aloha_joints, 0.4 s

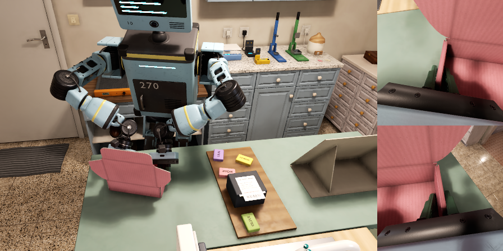R joints 111 19 -122 107 42 -76 103, 525 -111 28, 64 -18 -74, -4 -98 20, 24. L joints 112 19 -124 106 40 -71 101, 537 100 29, 67 11 -74, -5 -98 -18, 19. Torso joints 477. Base. Camera 1316 277 870, -81 -9 -57, -12 99 2
[1.949, 0.325, -2.159, 1.854, 0.699, -1.238, 1.768, 0.17, 1.929, 0.329, -2.135, 1.870, 0.735, -1.332, 1.806, 0.22, 0.477, 0.000, 0.000, 0.000]

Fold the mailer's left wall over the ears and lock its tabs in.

[1.929, 0.297, -2.187, 1.818, 0.683, -1.237, 1.793, 0.15, 1.914, 0.318, -2.154, 1.857, 0.697, -1.336, 1.823, 0.20, 0.475, 0.000, 0.000, 0.000]
